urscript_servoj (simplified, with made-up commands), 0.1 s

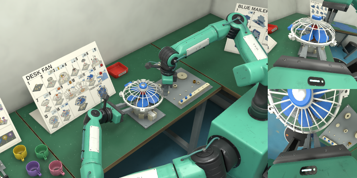R joints 114 22 -103 105 -69 81 35, 509 -24 142, -1 0 -100, 69 -72 0, 10. L joints 64 55 -69 98 146 -54 103, 588 148 100, -3 -97 -25, -100 3 1, 31. Torso joints 492. Base. Camera -218 899 1168, 54 -53 -65, -69 -72 1
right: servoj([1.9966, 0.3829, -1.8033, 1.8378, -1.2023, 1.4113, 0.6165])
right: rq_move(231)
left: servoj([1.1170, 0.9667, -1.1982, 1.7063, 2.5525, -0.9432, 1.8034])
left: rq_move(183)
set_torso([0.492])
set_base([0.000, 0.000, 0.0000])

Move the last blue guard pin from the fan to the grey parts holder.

right: servoj([2.0198, 0.3874, -1.7821, 1.8296, -1.1767, 1.4394, 0.6101])
right: rq_move(254)
left: servoj([1.1168, 0.9681, -1.1973, 1.7143, 2.5453, -0.9348, 1.7966])
left: rq_move(253)
set_base([0.000, 0.000, -0.0001])
